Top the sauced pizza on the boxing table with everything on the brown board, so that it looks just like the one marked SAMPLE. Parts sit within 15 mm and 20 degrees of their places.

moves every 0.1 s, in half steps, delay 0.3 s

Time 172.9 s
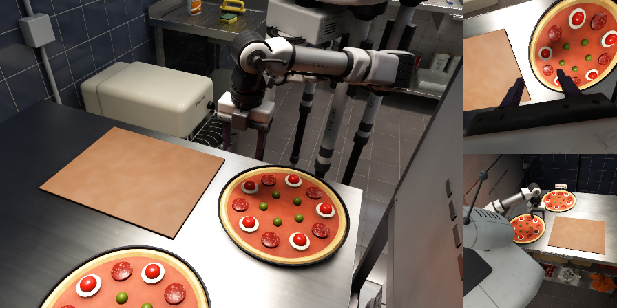C538 R515618398500600500593500464066e598578427

hold
hold
hold
hold
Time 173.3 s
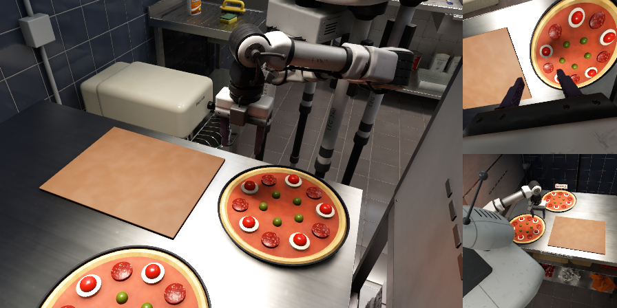C538 R514615398500600500593500464066e597576427

hold
hold
hold
hold
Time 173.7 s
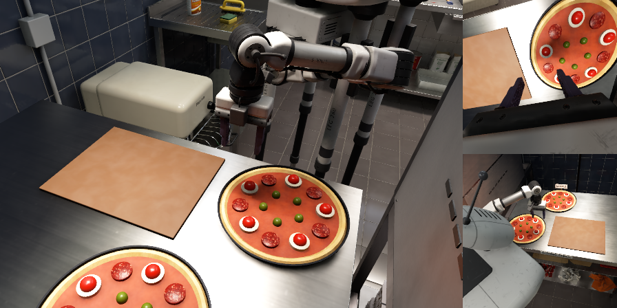C538 R514615398500600500593500464066e597577427

hold
hold
hold
hold
